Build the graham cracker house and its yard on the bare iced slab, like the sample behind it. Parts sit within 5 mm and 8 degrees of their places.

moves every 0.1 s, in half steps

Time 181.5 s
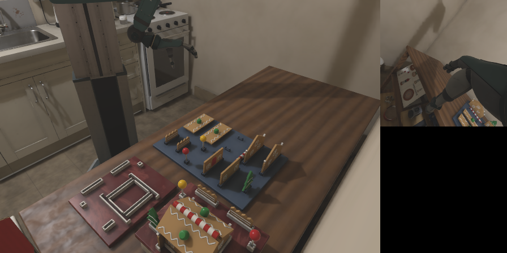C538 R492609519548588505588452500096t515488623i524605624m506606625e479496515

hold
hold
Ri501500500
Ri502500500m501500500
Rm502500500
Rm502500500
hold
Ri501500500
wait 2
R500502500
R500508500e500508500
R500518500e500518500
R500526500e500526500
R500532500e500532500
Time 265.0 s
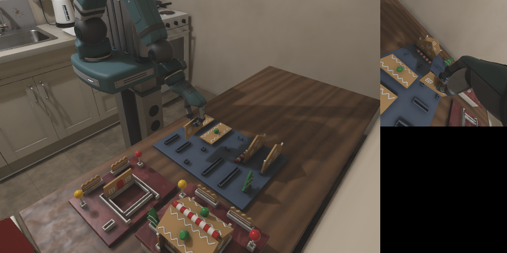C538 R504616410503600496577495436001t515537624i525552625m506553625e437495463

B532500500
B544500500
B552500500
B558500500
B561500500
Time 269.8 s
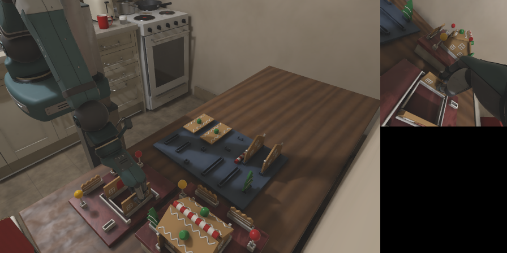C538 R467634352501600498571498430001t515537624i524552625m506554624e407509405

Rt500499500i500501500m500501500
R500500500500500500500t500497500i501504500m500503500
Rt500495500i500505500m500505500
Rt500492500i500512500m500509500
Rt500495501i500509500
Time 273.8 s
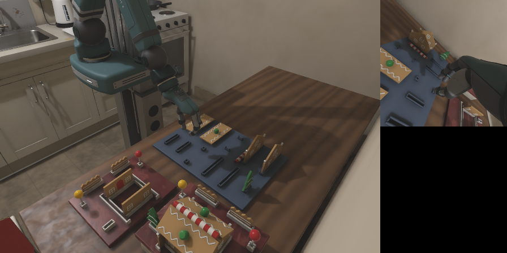C538 R500619405504600497572495431023t515528625i524566625m507566625e437496460

hold
hold
hold
R518500485
R539500467
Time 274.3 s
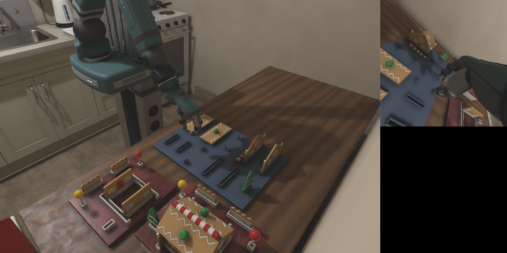C538 R501619405504600496572495431023t515528625i524566625m507566625e438497459

R552502455
R560502449
R564502446
R564502444
R564502444
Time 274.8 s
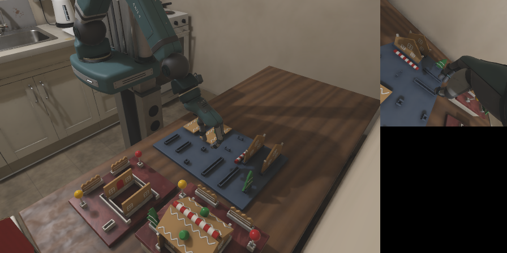C538 R516619391504600497572495431023t515528625i524566625m507566625e447506451

R564500446498500499500
R563500448
R564502446
R562502444498500499500
R561500447
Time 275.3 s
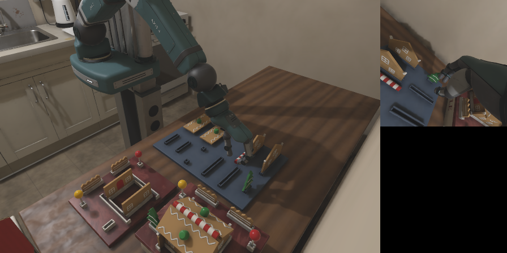C538 R536620374504600497573496432023t515528625i524566625m507566625e456521443

R549500458
R536500470
R519500483
hold
hold
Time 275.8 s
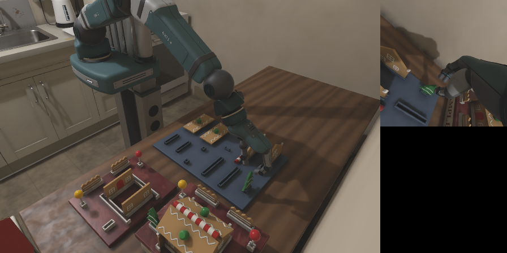C538 R544620367504600497573495432023t515528625i524566625m507566625e460531440

hold
R500500500500500500500
R500502500
R502518501
R501534503
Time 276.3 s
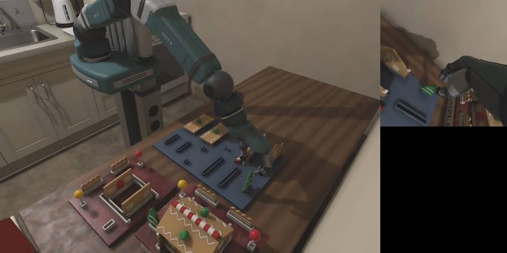C538 R544621367504600497573495432023t515528625i524566625m507566625e460531440

R501544503
R500544500
R500538500
R500530500
R497518501
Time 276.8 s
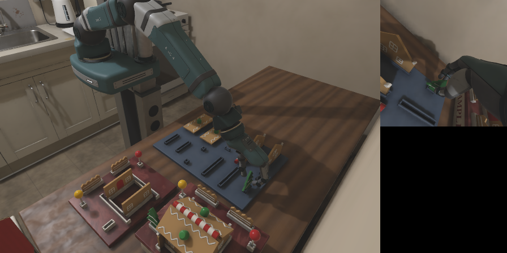C538 R544631367504600497573495432023t515528625i524566625m507566625e462538438

hold
R500498500
Rt500507500i500495500m500495500
hold
Rt500507500i500495500m500495500
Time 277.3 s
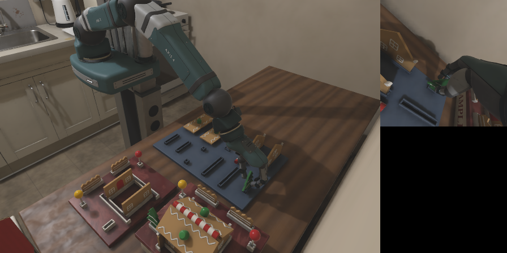C538 R544633367504600497573495432016t515532625i524563626m507563625e462538438

Rt500506500i500494500m500495500
Rt500506500i500495500m500495500
Rt500506500i500494500m500495500
Rt500506500i499494500m500495500
Rt500503499i499497500m500499500
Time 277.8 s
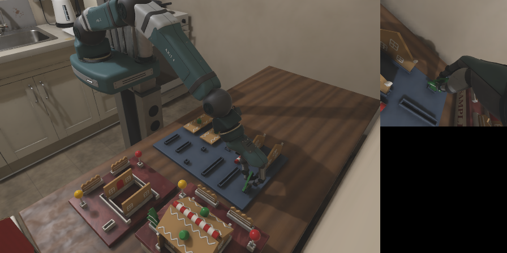C538 R544633367504600497573495432003t515538625i524556626m507557626e462538438

Rt501507497i499498498m499498498
Rt501512495i499496497m499496497
Rt502515495i499495497m499495497
Rt502513496i499494498
hold
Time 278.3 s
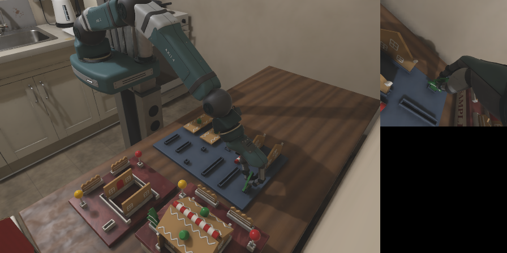C538 R544633367504600497573495432001t515540624i524556625m506556625e462538438

Rt501512496m500494498
hold
R500496500
R500482500
R497464503
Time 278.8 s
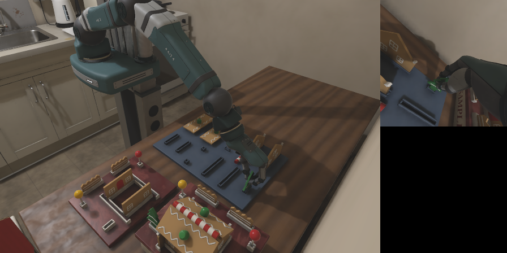C538 R544631367504600497573495432001t515540625i524556625m506556625e462537438

R486448516
R474442531500498500500
R454456554
R435474575
R428484583502498501500
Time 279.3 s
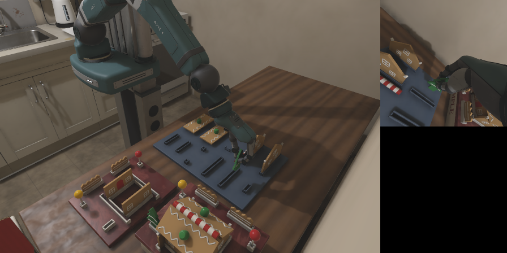C538 R535620379505600497574494433001t515540625i524556625m506556625e455518446

R426486584
R428486585501498503500
R428486585501496503500
R428486585
R433488580502498501500
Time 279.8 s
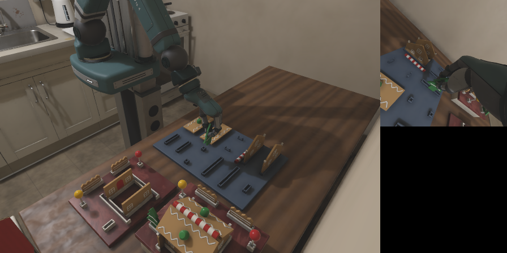C538 R514616402504600497575495434001t515540625i524556625m506556625e442500458

R448490562502498501500
R464494542
R482498521
hold
hold
